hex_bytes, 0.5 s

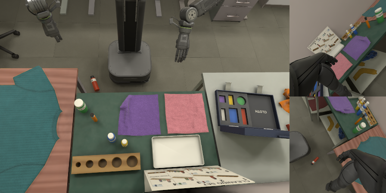R -398 802 669, -22 83 52, 33 56 -76, 66, tips 13 0 105, 20 79 105, 5 79 105, -8 33 56, -18 33 50. L 255 810 580, 0 100 -10, 9 10 99, 81, tips 13 10 103, 18 -89 104, 3 -90 105, -11 -90 102, -24 -88 86. Base. Camera 1814, 9 93 36, 100 -9 0

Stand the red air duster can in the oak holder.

8198127EB8008008002D88008008008008008008008008008008008008008008007DE7F68118008008000008008008008008008008008008008008008008008008006FC6DB808
